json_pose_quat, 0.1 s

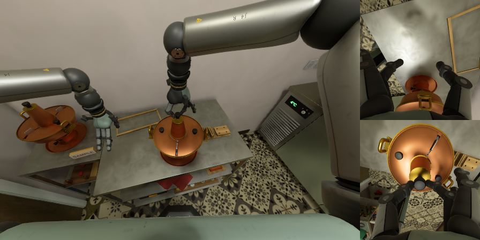R 517 0 331, 2 3 -100, 51 -86 -1, 21, tips 0 -21 144, 23 77 145, 0 18 146, -23 78 145. L 507 338 206, -1 -1 -100, 100 -7 -1, 71, tips 0 45 145, 23 -101 131, 0 -44 147, -23 -101 131. Base. Head -1 49. Camera 134 0 726, 66 -2 -75, -2 -100 0
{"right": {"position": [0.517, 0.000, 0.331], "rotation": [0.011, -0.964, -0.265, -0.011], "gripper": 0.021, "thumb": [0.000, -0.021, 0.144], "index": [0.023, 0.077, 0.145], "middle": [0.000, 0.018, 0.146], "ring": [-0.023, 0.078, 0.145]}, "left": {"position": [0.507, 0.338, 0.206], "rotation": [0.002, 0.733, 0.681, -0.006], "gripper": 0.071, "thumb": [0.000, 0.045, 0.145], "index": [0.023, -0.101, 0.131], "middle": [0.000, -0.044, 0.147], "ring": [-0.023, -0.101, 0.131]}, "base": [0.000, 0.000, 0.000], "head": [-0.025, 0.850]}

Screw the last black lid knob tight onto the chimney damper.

{"right": {"position": [0.517, 0.000, 0.326], "gripper": 0.006, "thumb": [0.000, -0.006, 0.139], "index": [0.023, 0.077, 0.146], "middle": [0.000, -0.004, 0.137]}, "left": {"rotation": [0.001, 0.733, 0.681, -0.005], "gripper": 0.073, "thumb": [0.000, 0.046, 0.145], "index": [0.023, -0.103, 0.128], "middle": [0.000, -0.045, 0.147], "ring": [-0.023, -0.103, 0.129]}, "head": [-0.022, 0.850]}
